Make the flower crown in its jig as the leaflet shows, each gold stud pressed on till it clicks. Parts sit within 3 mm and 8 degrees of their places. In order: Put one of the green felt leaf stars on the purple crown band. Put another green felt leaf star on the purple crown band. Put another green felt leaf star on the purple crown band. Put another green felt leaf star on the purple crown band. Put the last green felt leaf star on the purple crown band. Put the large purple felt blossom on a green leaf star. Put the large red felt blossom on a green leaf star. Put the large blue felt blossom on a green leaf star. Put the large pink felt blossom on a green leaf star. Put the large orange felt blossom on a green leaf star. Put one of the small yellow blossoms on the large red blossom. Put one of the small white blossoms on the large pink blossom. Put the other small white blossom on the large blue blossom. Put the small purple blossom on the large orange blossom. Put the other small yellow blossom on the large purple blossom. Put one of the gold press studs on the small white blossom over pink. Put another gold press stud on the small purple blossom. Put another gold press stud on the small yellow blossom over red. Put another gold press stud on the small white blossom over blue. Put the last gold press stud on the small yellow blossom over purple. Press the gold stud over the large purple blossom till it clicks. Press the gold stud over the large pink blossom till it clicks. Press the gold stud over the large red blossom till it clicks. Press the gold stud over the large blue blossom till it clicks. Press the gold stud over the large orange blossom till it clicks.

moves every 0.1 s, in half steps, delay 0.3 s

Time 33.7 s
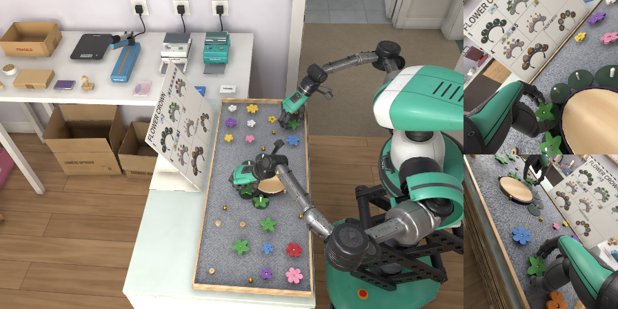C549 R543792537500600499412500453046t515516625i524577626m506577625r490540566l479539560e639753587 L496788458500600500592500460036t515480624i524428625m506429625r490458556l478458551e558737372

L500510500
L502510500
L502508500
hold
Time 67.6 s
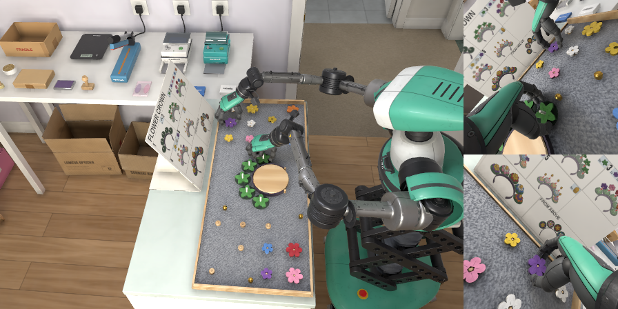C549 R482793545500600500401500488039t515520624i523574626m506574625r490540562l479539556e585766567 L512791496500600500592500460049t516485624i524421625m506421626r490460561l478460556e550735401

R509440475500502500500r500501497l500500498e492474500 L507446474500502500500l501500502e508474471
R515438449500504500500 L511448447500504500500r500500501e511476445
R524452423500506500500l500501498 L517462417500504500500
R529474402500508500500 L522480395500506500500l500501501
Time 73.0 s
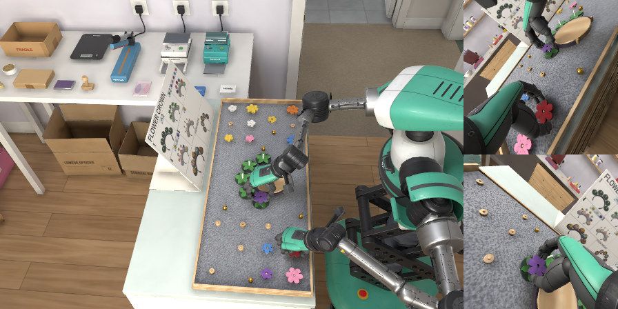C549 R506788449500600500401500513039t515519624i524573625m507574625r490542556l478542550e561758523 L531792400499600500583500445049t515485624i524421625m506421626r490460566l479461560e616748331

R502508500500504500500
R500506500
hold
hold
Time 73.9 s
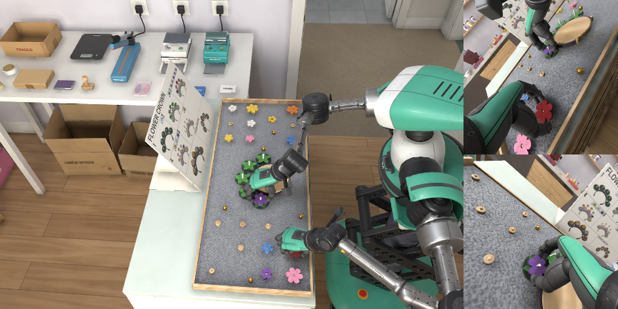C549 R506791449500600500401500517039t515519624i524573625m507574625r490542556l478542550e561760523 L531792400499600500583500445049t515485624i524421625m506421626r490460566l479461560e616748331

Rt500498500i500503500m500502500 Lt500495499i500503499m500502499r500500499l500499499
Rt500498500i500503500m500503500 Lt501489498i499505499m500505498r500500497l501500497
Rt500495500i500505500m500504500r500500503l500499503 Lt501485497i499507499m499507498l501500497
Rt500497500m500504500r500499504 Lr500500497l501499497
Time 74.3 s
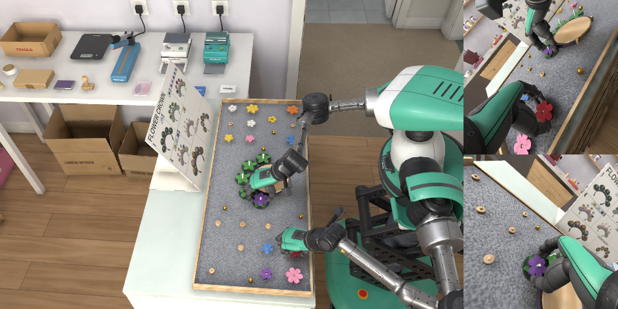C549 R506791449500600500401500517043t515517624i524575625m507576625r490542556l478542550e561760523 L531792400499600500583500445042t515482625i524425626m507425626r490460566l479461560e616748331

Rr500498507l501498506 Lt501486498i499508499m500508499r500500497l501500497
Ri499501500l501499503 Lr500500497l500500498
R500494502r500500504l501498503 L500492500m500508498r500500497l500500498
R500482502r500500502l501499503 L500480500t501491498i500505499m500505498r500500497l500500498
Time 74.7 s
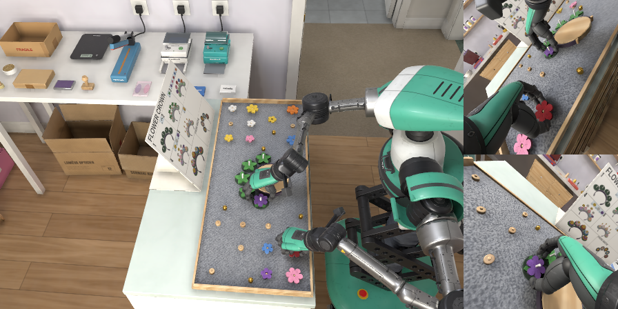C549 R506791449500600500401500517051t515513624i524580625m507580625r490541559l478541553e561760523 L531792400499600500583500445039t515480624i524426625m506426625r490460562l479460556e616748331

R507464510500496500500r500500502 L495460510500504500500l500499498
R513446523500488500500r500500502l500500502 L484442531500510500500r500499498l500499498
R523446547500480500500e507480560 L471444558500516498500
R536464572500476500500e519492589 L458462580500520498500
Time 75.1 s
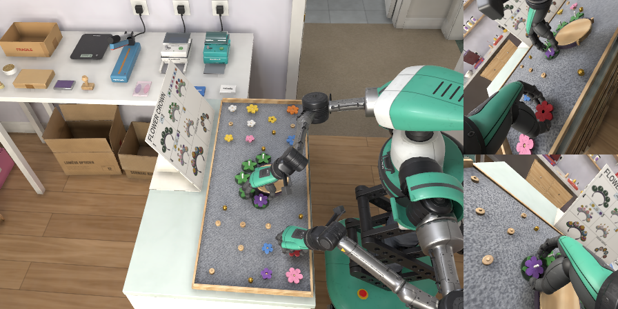C549 R506789450500600500401500516052t515513624i523580625m507580625r490540564l479539558e561759523 L531789400499600500583500445039t515481624i524427625m506426625r491460559l479461553e616748331

R543482590500474500500e532506606 L451482595500520500500t501488498r499499499l500499499e396468534
R547492596500472498500 L449492599500520502500t501486498i499506499m499506499
R549498595500470498500 L449498597500520502500t501485498m499507499r499499499l500499499
R549500593500472498500 L449502597500520500500i499507499r500498499
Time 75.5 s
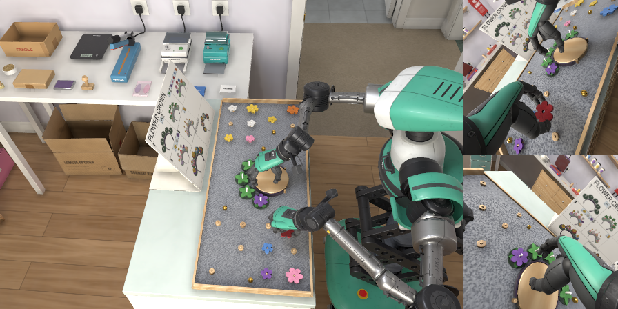C549 R512779461500600500400500502052t515513624i523580625m507580625r490540566l479539559e563756534 L524779413500600500576500435040t515481624i524427625m507426625r491459557l479459552e601744334

R549500593500472498500 L449500597502520500500m500507498
R547500596500472500500e589500595 L449500599502520500500i500507499
R547502596500472500500e601492591 L449502599502520502500
R547500596500472498500 L449500599502520502500
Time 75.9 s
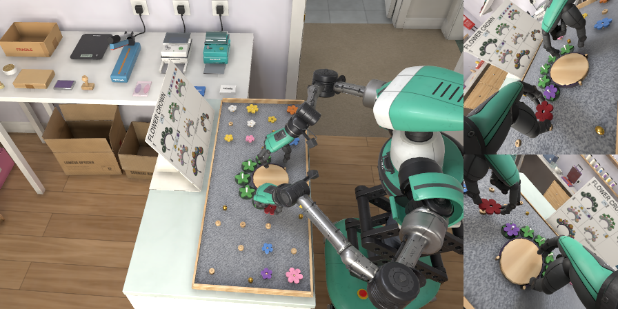C549 R522779481500600500402500481052t515513624i523580625m507581625r490540566l479539559e574759557 L513779434501600499565499424039t515480624i523426625m506426625r490457556l478458551e580738345

R547502590498472498500 L451502593500520502500
R543504584498474498500 L453504585500518502500
R536512574500478500500 L458506574502516502500e460502578
R529520560500482500500 L467510562502512502500
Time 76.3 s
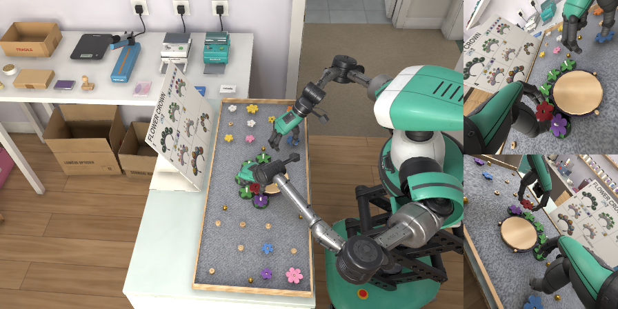C549 R533779501500600500408500461052t515513624i523580625m507581625r490540566l479539559e595758576 L503779455501600500553499415039t515480624i524427625m506426625r490457556l478458551e563736362

R522526543500486498500 L474516543502510502500
R513530523500490498500 L483522527
R505528510500494500500 L491522513500502500500
R502522502 L496520502t501488498i499506499m500506498
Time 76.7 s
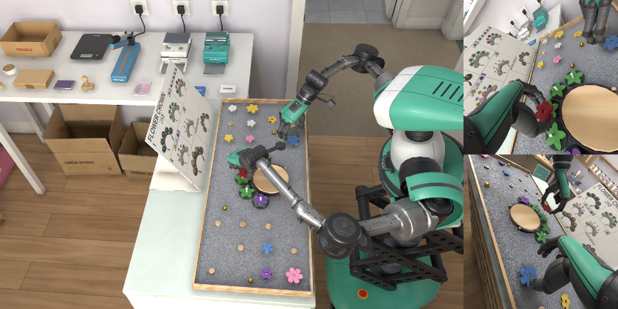C549 R540782515500600500415500447052t515513624i523580625m507581625r490540566l479539559e617754586 L495781471501600500544499410039t515480624i524427625m506426625r490457556l478458551e554737380

R500512500 L500512500t501490498i499505499m500505498
R500504500
Lm500505499
Li500504499
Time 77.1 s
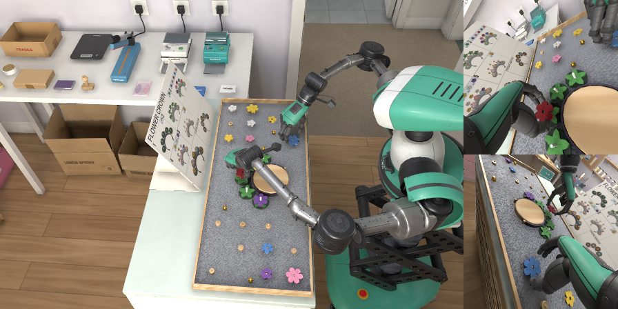C549 R541788518500600500417500444052t515513624i523580625m507581625r490540566l479539559e623752587 L493785473501600500542499409039t515481624i524427625m506426625r490457556l478458551e552739384

hold
hold
R502502498 L500500500
R504506496 L500502500
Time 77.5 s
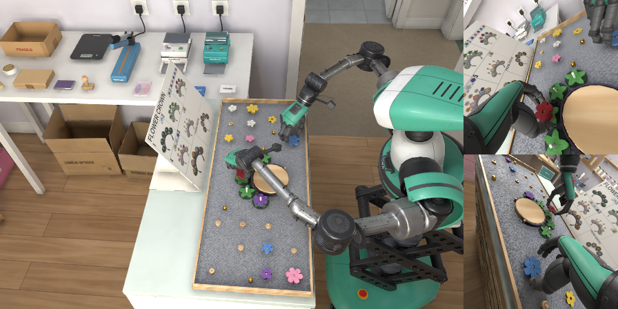C549 R541788518500600500417500444052t515513624i523580625m507581625r490540566l479539559e623752587 L493785473501600500542500409040t515481624i524426625m506426625r490457556l478458551e552740384

R504510496 L498504502
R502510498 L500506502
R500510500 L500506500
R500510500 L500504500
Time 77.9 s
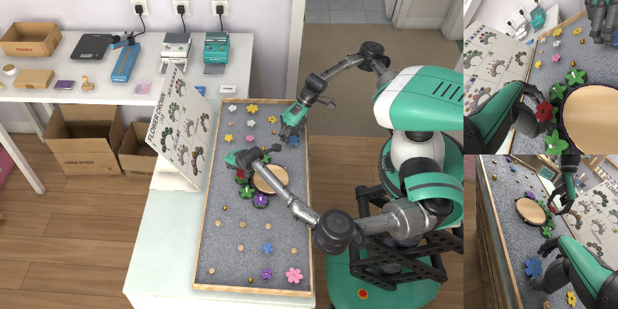C549 R542789517500600500417500444052t515513624i523580625m507581625r490540566l479539559e623752587 L493786473501600500542500409040t515481624i524426625m506426625r490457556l478458551e552740384

R500510500 L500504500
R500510500 L500506500
R500508500 L500508500
L500510500
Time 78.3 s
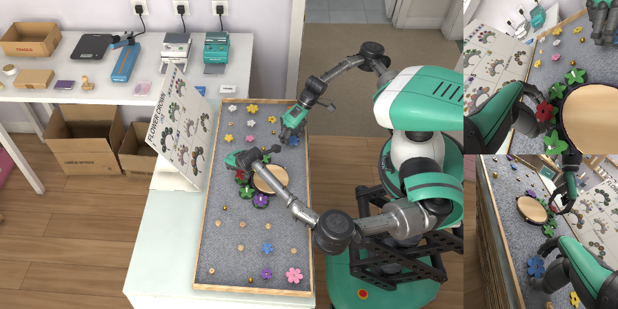C549 R542791517500600500417500444052t515513624i523580625m507581625r490540566l479539559e623753587 L493787474501600500542500409040t515481624i524426625m506426625r490457556l478458551e552741384

L502510500
R500498500498500500500 L502508500
L500506500
hold
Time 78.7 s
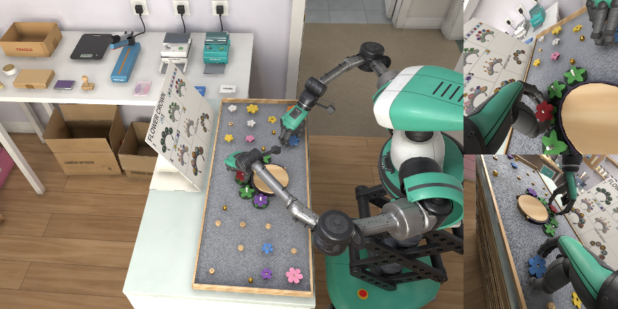C549 R542793517500600500417500444052t515513624i523580625m507581625r490540566l479539559e623753587 L493789474501600500542500409040t515481624i524426625m506426625r490457556l478458551e552741384

hold
hold
Rt500505500i500495500m500495500 Lt500495499i500503500m500503499
Lt500499500i500501500m500501500
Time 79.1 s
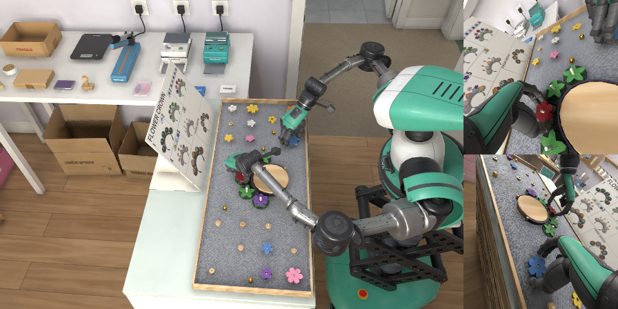C549 R542792517500600499417500444052t515513624i523580625m507581625r490540566l479539559e624753587 L493790474501600500542500409040t515481624i524426625m506426625r490457556l478458551e552742384

Rt500505500i500495500m500495500 Lt500501500i500499500m500499500
Rt500504500i500495500m500495500 Lt500501500i500498500m500498500
Rt500504500i500495500m500495500 Lt500502500i500497500m500497500
Rt500501500i501500500m500499500 Lt500502500i500497500m500497500
Rt501507499i500498500m499498499r500500499l500500499 Lt500505500i500496500m500496500r500501502l500501501
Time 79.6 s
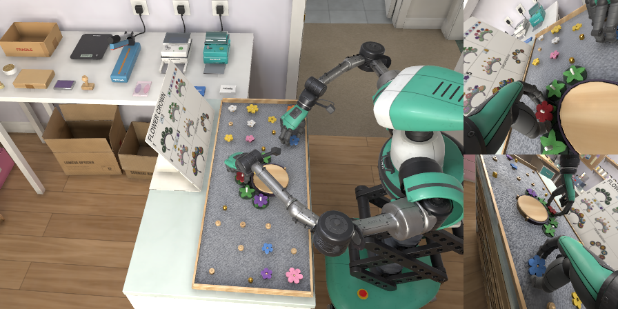C549 R542792517500600499417500444042t515518624i523575625m507575625r490540566l479539559e624753587 L493790474501600500542500409042t515482624i524425625m506425625r490457556l478458551e552742384

R502500500t501513498i499496499m499495498r500500497l501500497 Lt500504500i500496500r500502506l501502505
Rt501515497i499493499m500493498 Lm500498500r500501504l500501504
Rr500500497l501501497 Lr500503504l500501503
R500494500t501514497i500492498m500492498r500500497l501501497 L502494498r500502504l501502503
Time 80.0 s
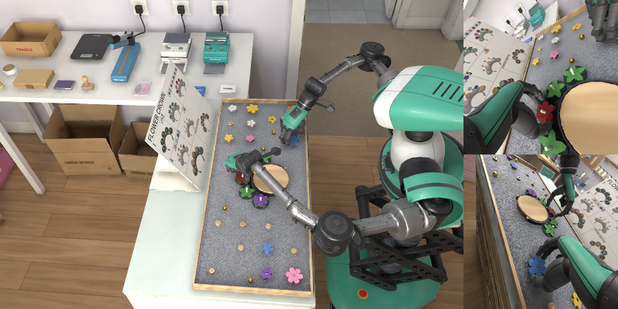C549 R542792517500600499417500444041t515518624i524574626m506574625r490540565l478539559e624753587 L493790474501600500542500409050t515486624i524421625m507421625r490458557l478459551e552742384

R500482500 L502480498
R494464496500506500500i499492499r500500497l500500498 L504464492500496500500l501501502
R481446487502518500500 L509452475500484500500r500499502l500500501
R461442474502526500500i499493499r500501497l500500498 L517454451500474500500e523460449
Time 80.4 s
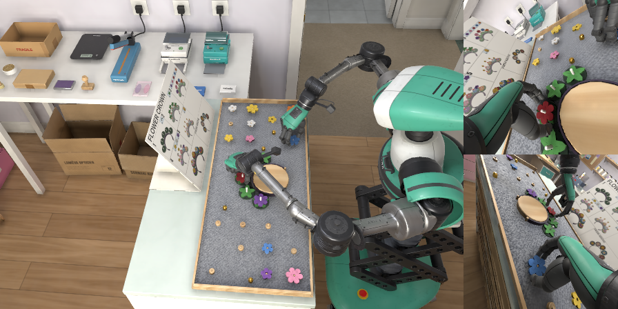C549 R542792517500600499417500444039t515520624i524573625m507574625r490540561l479540555e624753587 L493789473501600500542500409053t515487624i524419625m507420625r490461563l479461557e552742384

R440454459502532500500e394524466 L526468428500468500500l500499501
R425474448502536498500e381522452 L531482416500464500500
R417490444502536500500r500501498l500501499 L533494412500462500500l500499501
R415498445500536500500 L533498412500462500500
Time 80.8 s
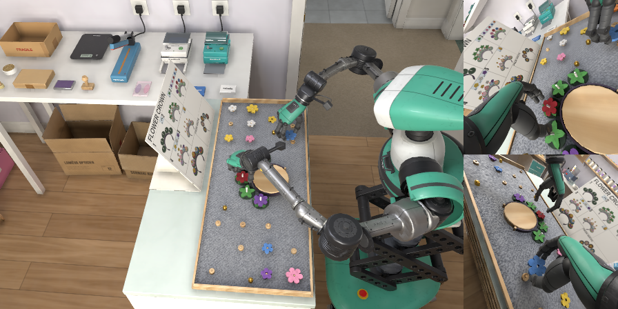C549 R536781514500600500410500456039t515519624i523573625m506574625r490541558l479540553e615755585 L496780466500600500554500416053t515487624i524419625m507420625r490460565l479462558e555737378

R417500446500536502500 L535500412500464498500
R421500446502536502500r499501499l500501499 L535498412498464498500
R425504450502532502500 L533498412498462500500
R433508456502528502500 L533500410498462500500
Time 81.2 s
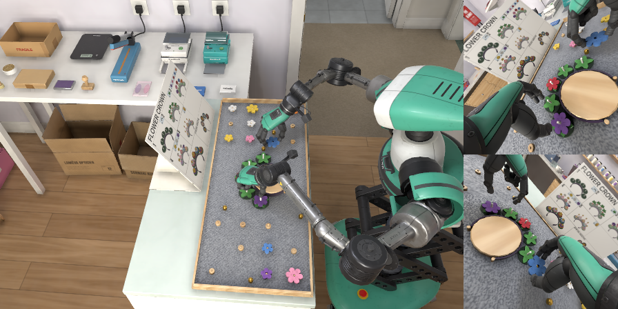C549 R518779502501600499402501482039t515519624i523573625m506574625r490542556l478541551e591759573 L502779448500600501575501433053t515487624i524419625m507420625r490460566l479461559e565733361

R444514465502526502500 L533500412500464498500
R459520474500520502500 L535500412500464498500
R475526485500512500500 L535500412498462498500
R488526493500508500500 L533498412498462498500
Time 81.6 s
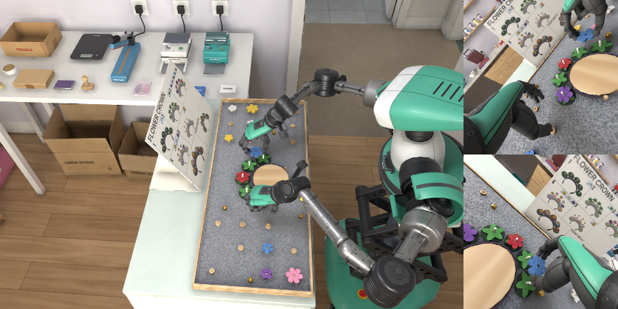C549 R503780492501600500400501504039t515519624i523573625m506574625r489542556l478542551e575759558 L510779429499600501590501456053t515487624i524419625m507420625r490460566l479461559e577735348

R496520498 L533498412498464498500
R500514500 L533500410498464500500
L533500412498462500500
L533500414498464498500
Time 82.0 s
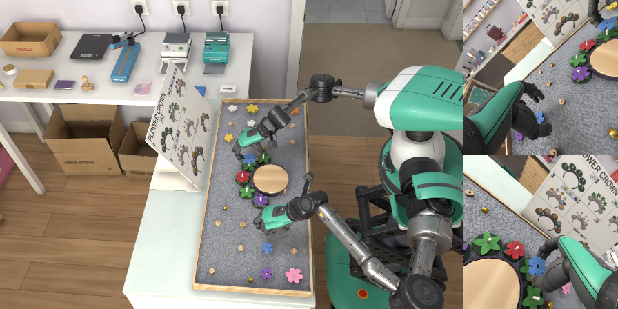C549 R498785489501600500401501513039t515519624i523573625m506574625r489542556l478542551e571761551 L517779410500600501598501482053t515487624i524419625m507420625r490460566l479461559e591739338

L531502416500466498500
L528508424500468498500
L525516439498472498500e546522493
Re500494504 L518522455498480498500e532522496
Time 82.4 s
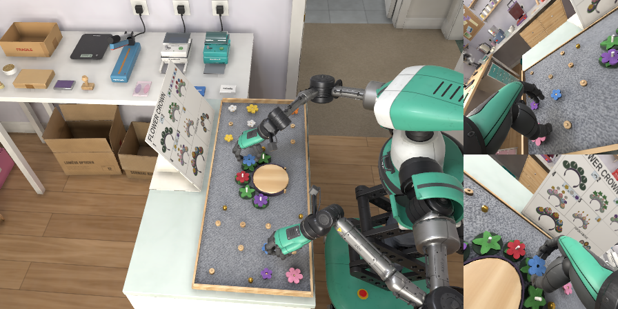C549 R498786489501600500401501513039t515519624i523573625m506574625r489542556l478542551e571761551 L524779392499600501600501509053t515487624i524419625m507420625r490460566l479461559e606745333

L511526473498486500500
L503524486500492500500
L504524494500496498500
L500514498
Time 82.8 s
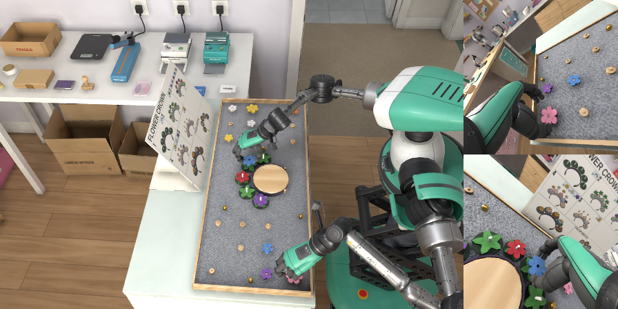C549 R498786490501600500401501513039t515519624i523573625m506574625r489542556l478542551e571761552 L528783380500600501596500527053t515487624i524419625m507420625r490460566l479461559e617750331

hold
hold
hold
hold
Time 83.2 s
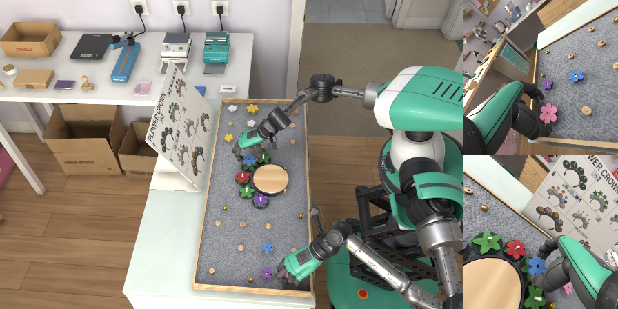C549 R498786489501600500401501513039t515519624i523573625m506574625r489542556l478542551e571761552 L529787378500600500595500530053t515487624i524419625m507420625r490460566l479461559e618750331

hold
R500500500 L502502502
R498502498 L502506502
R498504498 L504508500498498500500
R500506498 L502510500
R500506500 L500510500
R500504500 L500510502
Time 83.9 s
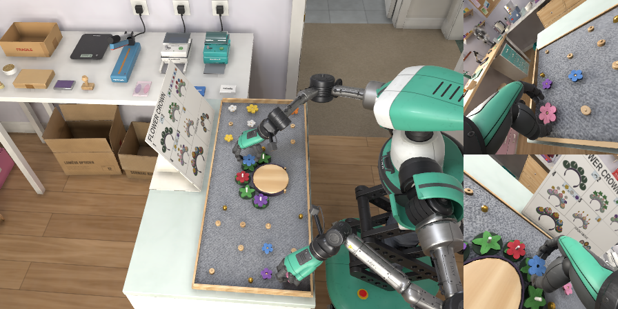C549 R498786489501600500401501513039t515519624i523573625m506574625r489542556l478542551e571761552 L529788379500600500595500530053t515487624i524419625m507420625r490460566l479461559e618750331

R500506502 L500510500
R502508502 L500510500
R500510500 L500508500
R500508500
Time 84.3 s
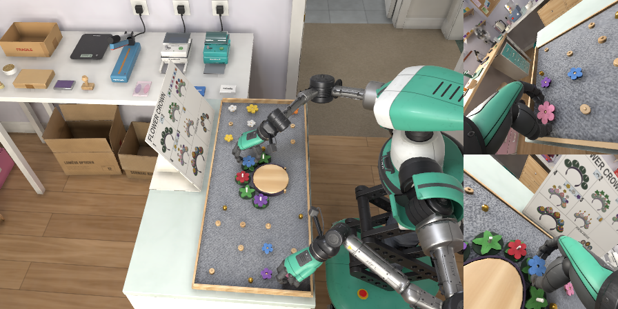C549 R498788489501600500401501513039t515519624i523573625m506573625r489542556l478542551e571761551 L529790379500600500595500531053t515487624i524419625m507420625r490460566l479461559e618750331

R500508500
R502510500
R500508500
hold
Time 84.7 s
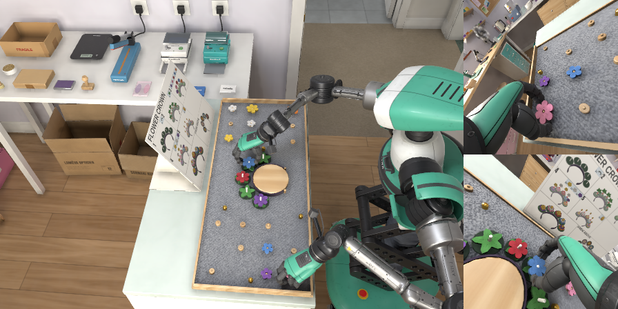C549 R498790489501600500401501513039t515519624i523573625m506573625r489542556l478542551e572762552 L529792379500600499595500531053t515487624i524419625m507420625r490460566l479461559e619750331

hold
hold
Rt500508499i500496499m500496499 Lt500495500i500505500m500505500
Rt500501500i500499500m500499500
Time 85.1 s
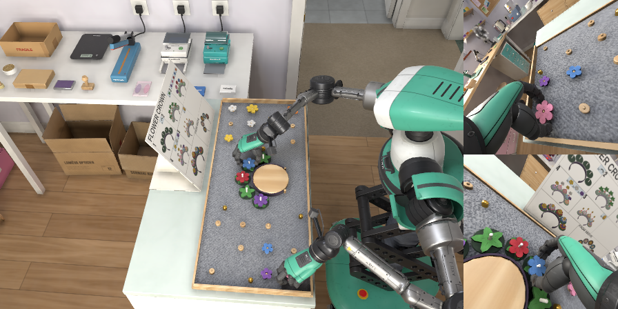C549 R498791489501600500401501513039t515519624i523573625m506573625r489542556l478542551e572763552 L529792379500600500595500531053t515487624i524419625m507420625r490460566l479461559e619750331

Rt500499500i500501500m500501500 Lt500495500i500505500m500505500
Rt500499500i500502500m500502500 Lt500496500i500505500m500505500
R502500500t500499500i500502500m500502500 Lt500496500i500505500m500505500
Rt500498500i500503500m500503500 Lt500501500i500505500m499500500
Rt500495500i500505500m500505500r500498502l500499501 Lt501496499i499501499m500502499
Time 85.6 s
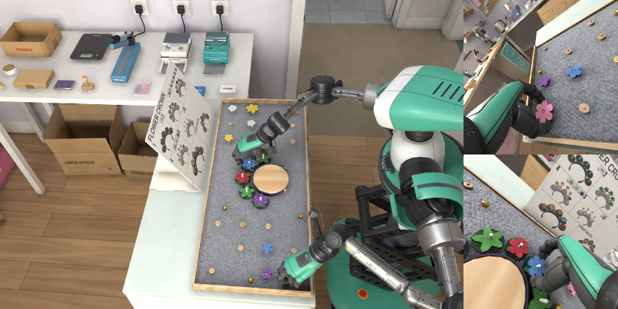C549 R498791489501600500401501513042t515517624i524574625m507575625r489542556l478542551e572763552 L529792379500600500595500531043t515483624i524425625m507425625r490460566l479461559e619750331

Rt500497500r500498506l501498505 Lt501490498i499503499m500505498r500500498l500500498
Ri500503500r500500505l501499504 Lt501484498i499506499m500507498r500500497l501500497
Rr500500503l501499506 Lt501486498r500500497
R500492500r500500502 L500494500t501486498i499507499m500508498r500500497l501499498
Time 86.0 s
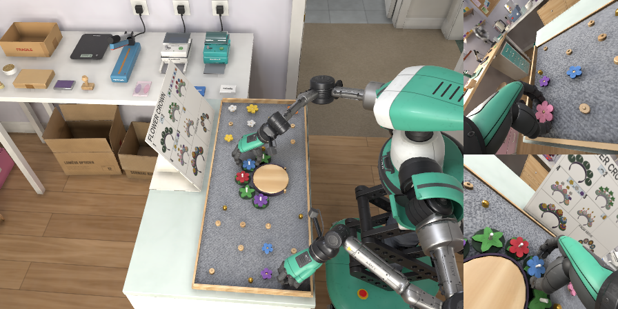C549 R498791489501600500401501513049t515514624i524578625m507579625r490541557l478541551e572763552 L529792379500600500595500531041t515482624i524427625m506426625r490460566l479461559e619750331

R500480500r500500502l500499504 L500480500r500500497l500500498
R507462510r500500502l500500502 L497462510500502500500r500500497l500500498
R520446529500502500500r500500502 L488442533500508502500
R535446554500504500500r500500502 L475442559500512500500r500499497l500499498
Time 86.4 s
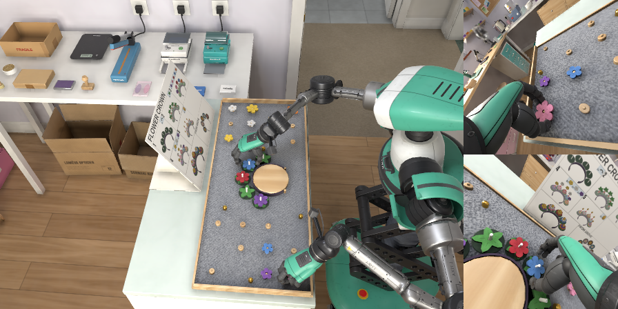C549 R498790489501600500401501513052t514513624i524580625m507581625r490541562l479539558e572763552 L529791379500600500595500531039t515481624i524427625m506426625r490460562l479460556e619750331

R548464577500506500500e546486566 L465460584500514500500
R557486591500506500500r500500501e562492577 L459482600500514500500
R561496595r500499501 L458492604500514500500r499499498l500499498
R563500597500504498500 L458498604500516500500e402460545
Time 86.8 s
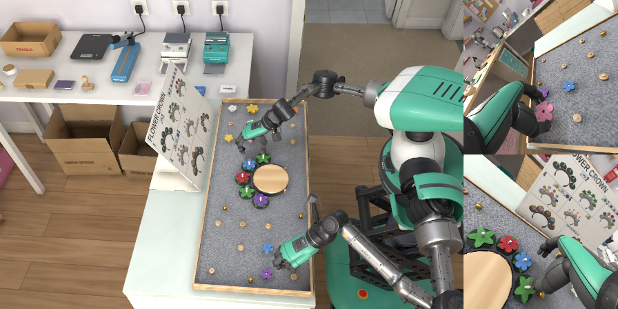C549 R503780497500600500401500515052t515513624i524580625m507581625r490541565l478539559e574760556 L525780387500600500597500525039t515481624i524427625m507427625r490459559l479460553e611747332

R563500597500506498500 L458498604502516502500e409460551
R563500595498506498500 L458498604502514502500t500486498r500498499e413466559
R563502595498506498500 L458500604502514500500e418472567
R561502595500506500500 L456500605500514500500e424474570
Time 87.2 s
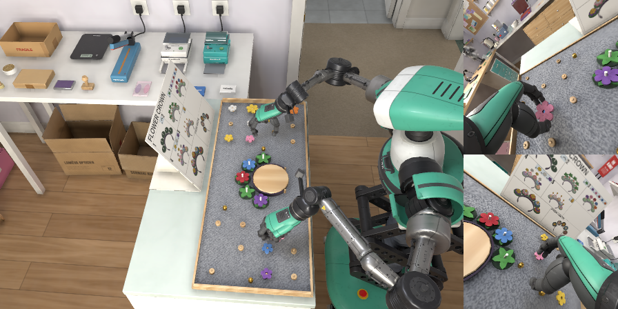C549 R516779517500600500402500519052t515513624i524580625m507581625r490540566l478539559e589758572 L516779410500600499599500514039t515481624i524427625m507427625r490458556l478459551e590738339

R559500595500506500500 L456498603500516502500e434480574
R561502593500506498500 L459500598500516502500e440488575
R559502589500506500500 L463500594502514502500e450492571
R553508581500504500500 L467502584502510502500e458496568
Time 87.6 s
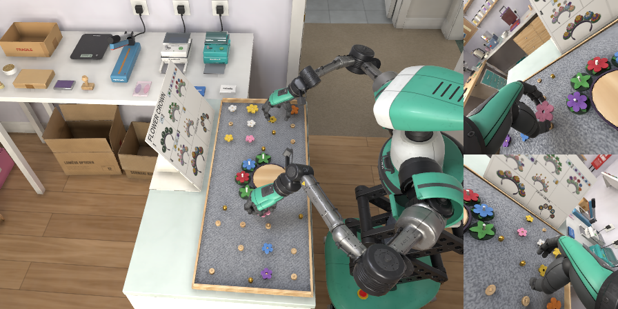C549 R529779537499600500403499523052t515513624i524580625m507581625r490540566l478539559e613754585 L507779432501600499600499503039t514481624i524427625m507427625r490457556l478459551e572731354

R544516568500504498500 L470508568502510502500e467500558
R533522550500504500500 L475512551500508502500
R520532531 L484520531500506502500
R511528517500502500500 L491520517
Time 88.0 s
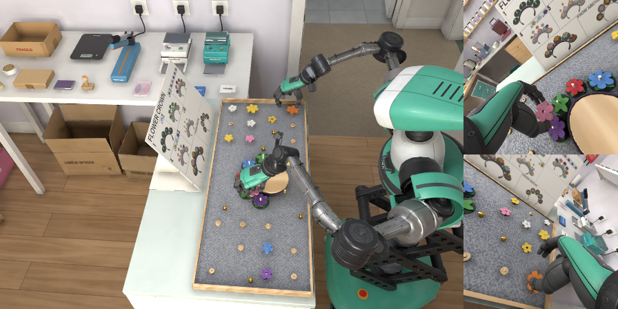C549 R542780555500600500404500526052t515513624i524580625m507581625r490540566l478539559e638743588 L500779452500600500600500494039t514481625i524427625m507427625r490457556l478459551e560729370

R506524506 L498520504
R502514500 L500514500
hold
hold
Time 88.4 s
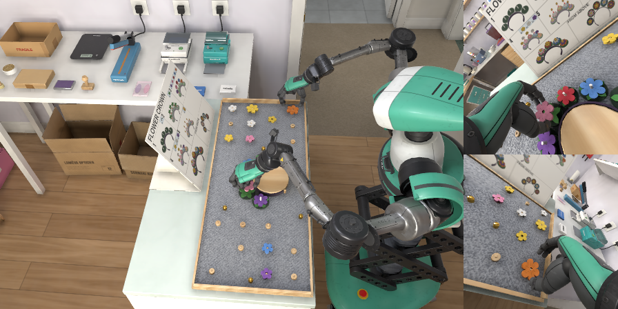C549 R546786561500600500404500528052t515513624i524580625m507581625r490540566l478539559e649738586 L496783458500600500600500490039t514481625i524427625m507427625r490457556l478459551e557730377

R500500500
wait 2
L500500500
R502502498
R502504494 L498500500
R502506494 L498500500
R502508496 L498502500
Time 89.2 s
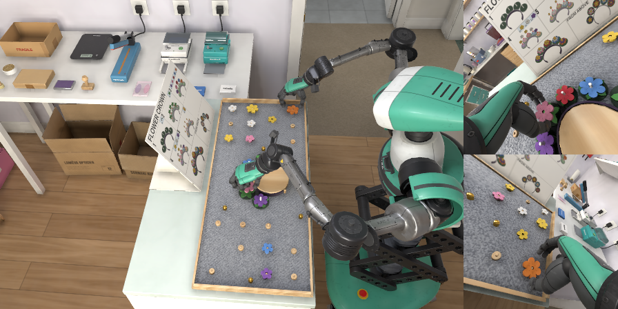C549 R546788561500600500404500528052t515513624i524580625m507581625r490540566l478539559e649738586 L496785458499600500600501490039t514481625i524427625m507427625r490457556l478459551e556731377

R502510498498498500500 L498504500
R502512500 L500504498
R502512500500500500500 L502504500
R500510500 L500504500
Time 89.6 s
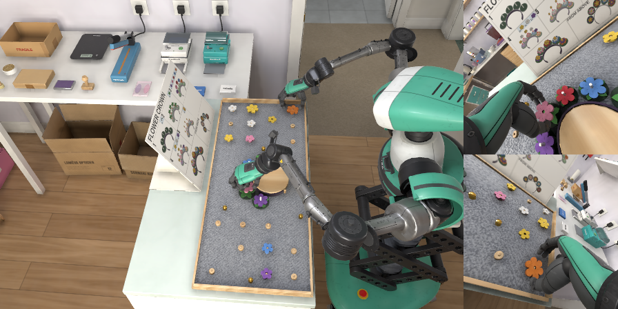C549 R546789560500600500404500528052t515513624i524580625m507581625r490540566l478539559e649738586 L496785458499600500600501490039t514481625i524427625m507427625r490457556l478459551e556731377

R500508500 L500504500
R500504500 L500504500
L502506500
L500506500
